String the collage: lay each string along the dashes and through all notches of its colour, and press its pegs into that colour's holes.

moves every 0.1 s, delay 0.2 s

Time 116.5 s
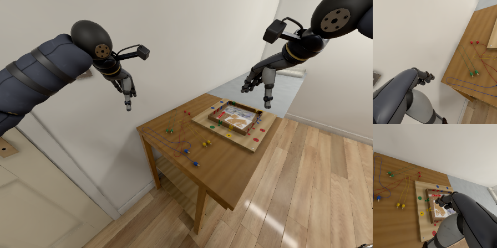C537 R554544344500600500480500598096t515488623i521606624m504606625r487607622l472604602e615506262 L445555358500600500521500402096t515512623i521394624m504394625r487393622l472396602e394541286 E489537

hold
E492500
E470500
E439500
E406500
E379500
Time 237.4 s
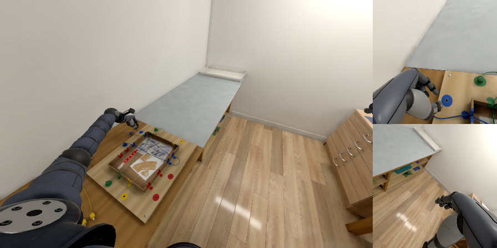C540 R606543299500600500533500594096t515488623i521606624m504606625r487607622l472604602e616504197 L411647412527596498512494401006t514468624i516438626m506457574r490460566l479461559e402595309 E520540

L497493501496500517500i499498500
L497493501495500517500t500502501i499497500
L497493501495500517500i500498500
L497493501495500516500t500502500i500497500
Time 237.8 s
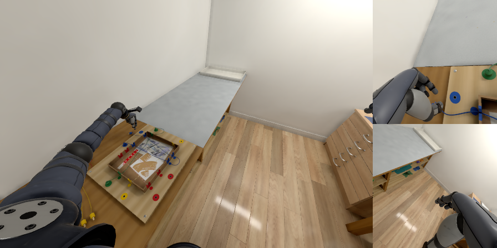C540 R606543299500600500533500594096t515488623i521606624m504606625r487607622l472604602e616504197 L408644412502600491515490402009t515470624i515436626m506457574r490460566l479461559e404591312 E520540

L497494501496499516500
L496496501496498517500t501502500i500498500
L495500501497497517500
L494505501499497517500t500501500
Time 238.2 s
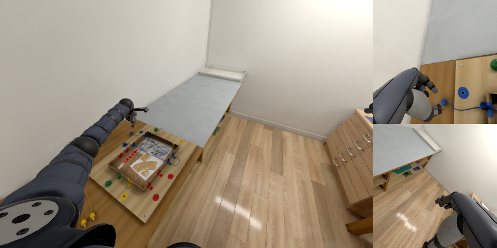C540 R606543299500600500533500594096t515488623i521606624m504606625r487607622l472604602e616504197 L406641413477596484519488403012t515472624i515433626m506457574r490460566l479461559e408588317 E520540

L491511500501496517500
L489516500502496516500
L488519500502496515500
L490518500502497514500
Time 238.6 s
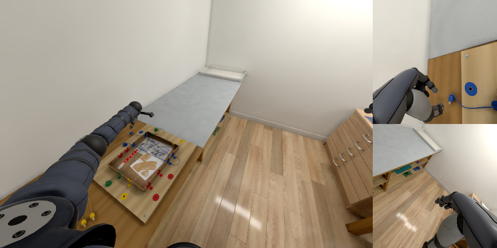C540 R606543299500600500533500594096t515488623i521606624m504606625r487607622l472604602e615504197 L401644413455587481527493404014t515473624i515432626m506457574r490460566l479461559e414589320 E520540

L495510500502498509500
hold
L500500500
hold
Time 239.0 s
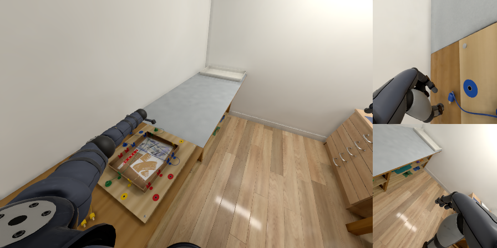C540 R606543299500600500533500594096t515488623i521606624m504606625r487607622l472604602e615504197 L397649413442579481531500405014t515474624i515432626m506457574r490460566l479461559e420592321 E520540

hold
L500509500500499500500
L500519499
L501522499500498501500
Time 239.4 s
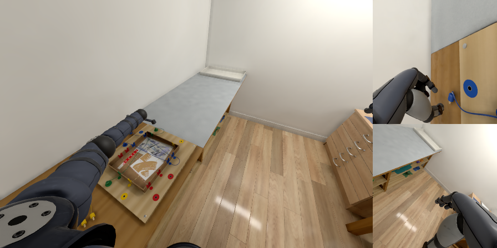C540 R606543299500600500533500594096t515488623i521606624m504606625r487607622l472604602e616504197 L397650413442579481532500405014t515474624i515432626m506457574r490460566l479461559e421592321 E520540

L500520500t500496500i500503500
L501512500500499500500t500495500i500504500
Li500504500
L500500500t500496500i500504500
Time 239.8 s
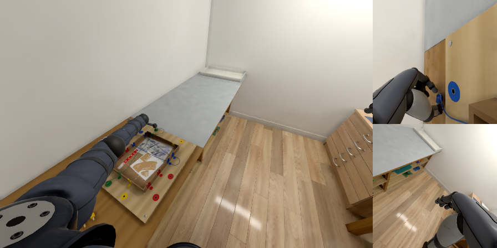C540 R606543299500600500533500594096t515488623i521606624m504606625r487607622l472604602e616504197 L397659412442578479534500406011t515472624i515434626m506457574r490460566l479461559e429593323 E520540

Lt500496500i500504500
Lt500496500i500505500
Lt500499499i500502499
L500498500t501493498i501508497m500500499r500500499l500500499
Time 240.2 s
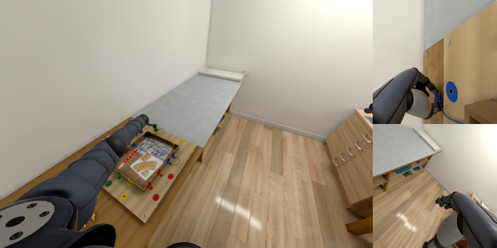C540 R606542299500600500533500594096t515488623i521606624m504606625r487607622l472604602e616504198 L398659413442579479534500406005t515467624i515438626m506457574r490460566l479461559e430593324 E520540

L500487500t502486496i503514495m500500497r500500497l500500497
L500476500500500499500t502482494i503517494
L499470499503502495500m500500497r500500497l501500497
L499470498505503490500t502482494i502517494m500500497r500500497e457495485
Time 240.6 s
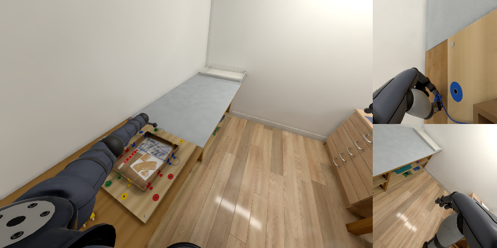C540 R606543299500600500533500594096t515488623i521606624m504606625r487607622l472604602e615504197 L398655413442579479534500406003t515466624i516440625m506456572r490460564l479461557e428593323 E520540

L499476497507504487500m500500497r500500497l501499498e459494484
L500483497509504485500m500500497r500500497l500500498e463496482
L500487498509504485500
L499488499509504484500m500500497r500499497l500500498
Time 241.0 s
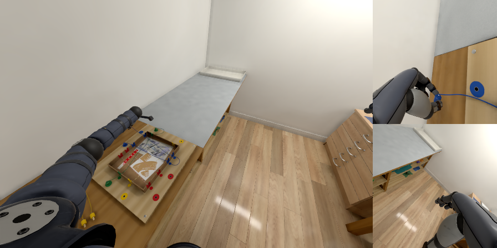C540 R606543299500600500533500594096t515488623i521606624m504606625r487607622l472604602e616505198 L398644412454588489530504405003t514466624i516441625m507456569r490460560l479460554e411591317 E520540

L500489498508503484500
L500490498508502484500m500500497
L501493498507502483500t503482494m500500497r499499499l500499499
L501495498506501482500
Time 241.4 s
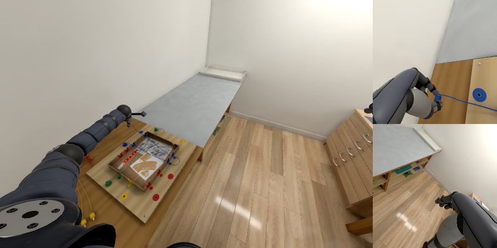C540 R606543299500600500533500594096t515488623i521606624m504606625r487607622l472604602e616504197 L399639412476597504526510404003t514466624i516441625m507456566r491459557l479460552e399590309 E520540

L501498499505501482500m500499499r499499499l500499499
L501500499505501483500
L502501499504500483500
L502501499504500482500
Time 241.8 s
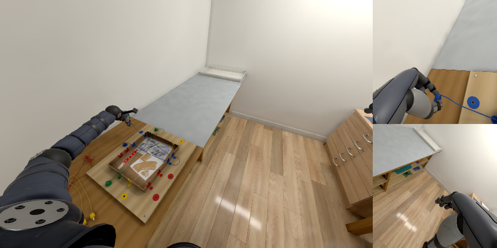C540 R606543299500600500533500594096t515488623i521606624m504606625r487607622l472604602e616505197 L401638412502599513528512405003t514466624i516441625m507456563r490458556l478459551e392589304 E520540

L502501499504500482500
L502502499504500482500
L502502499504501482500
L502503499504501482500t504481493r500499499
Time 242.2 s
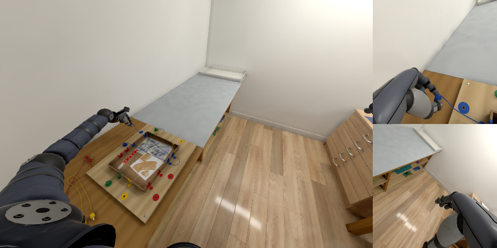C540 R606543299500600500533500594096t515488623i521606624m504606625r487607622l472604602e616505197 L403638412528594519531510405003t514466624i516441625m507455563r490458556l478459551e389589300 E520540

L503504499504501482500
L505507498503501482500
L507512498502502482500
L509517498501503482500
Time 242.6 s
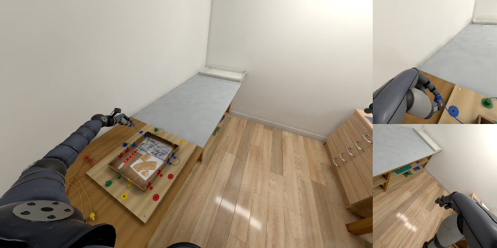C540 R606543299500600500533500594096t515488623i521606624m504606625r487607622l472604602e616505197 L405639412553582524532507405003t515466624i516441625m507455563r490457556l478459551e389593298 E520540

L511521498501504484500
L511521498500504487500
L507513498500503492500
Lt501482494i503519493
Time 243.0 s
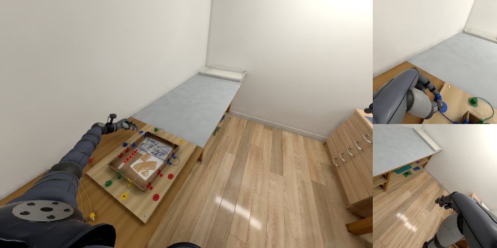C540 R606543299500600500533500594096t515488623i521606624m504606625r487607622l472604602e616504197 L409646411573565522528501404003t515466624i516441625m507455563r490457556l478459551e397601300 E520540

hold
hold
L500500500
L501501500t504478492i504521491
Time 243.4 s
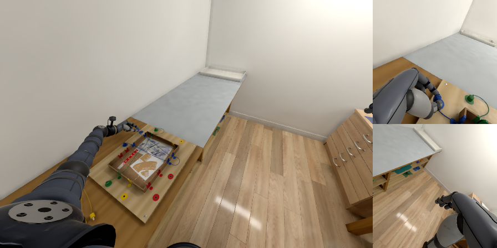C540 R606543299500600500533500594096t515488623i521606624m504606625r487607622l472604602e616504198 L411648410576561521527500404003t514466624i516441625m507455563r490457556l478459551e401602302 E520540

L504502501501500499500t504475490i505524489
L508502502502500499500t504474490i505525489
L508503503503500499500
L507503502503500499500
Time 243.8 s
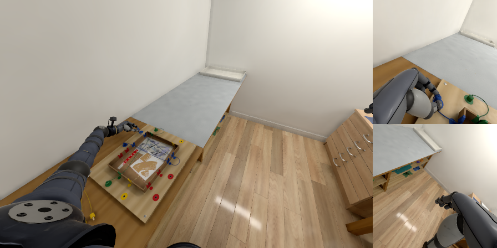C540 R606543299500600500533500594096t515488623i521606624m504606625r487607622l472604602e616504197 L412649410577561522527501404003t513466624i516442625m507455563r490457556l478459551e401603302 E520540

L504503501
L501503500
L500504500
L500505500500500499500
